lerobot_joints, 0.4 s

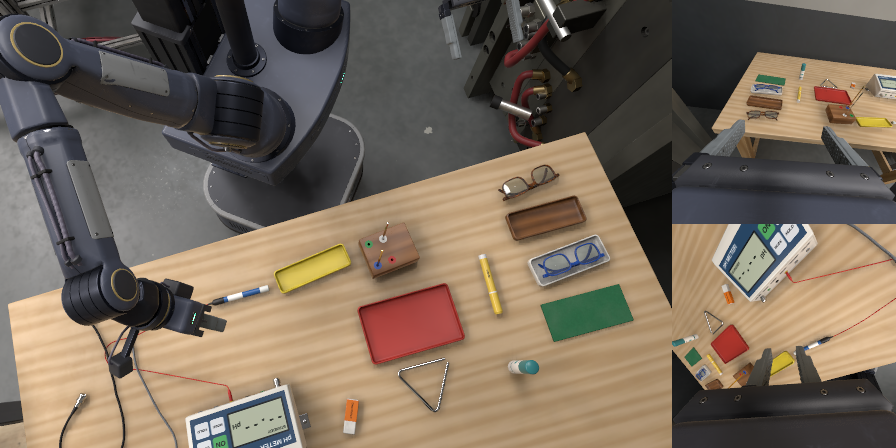R joints -14 -32 -66 102 -20 65 28, 176 -554 183, 39 7 -92, -91 -10 -40, 33. L joints -5 3 0 126 70 27 70, 446 76 241, 56 -68 -47, -76 -64 2, 110. Torso joints 453. Camera 396 -542 1022, -10 25 -96, 93 36 0
{"right_j1.pos": -13.7, "right_j2.pos": -31.6, "right_j3.pos": -66.2, "right_j4.pos": 101.7, "right_j5.pos": -20.0, "right_j6.pos": 65.5, "right_j7.pos": 27.9, "right_grip.pos": 30, "left_j1.pos": -5.1, "left_j2.pos": 3.0, "left_j3.pos": -0.1, "left_j4.pos": 125.6, "left_j5.pos": 70.3, "left_j6.pos": 27.1, "left_j7.pos": 70.3, "left_grip.pos": 100, "t1.pos": 452.9}

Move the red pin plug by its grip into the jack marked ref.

{"right_j1.pos": -14.7, "right_j2.pos": -29.7, "right_j3.pos": -67.1, "right_j4.pos": 106.0, "right_j5.pos": -30.2, "right_j6.pos": 54.3, "right_j7.pos": 21.0, "right_grip.pos": 20, "left_j1.pos": -5.2, "left_j2.pos": 2.9, "left_j3.pos": -0.1, "left_j4.pos": 125.6, "left_j5.pos": 70.1, "left_j6.pos": 27.1, "left_j7.pos": 70.7, "left_grip.pos": 100, "t1.pos": 452.2}
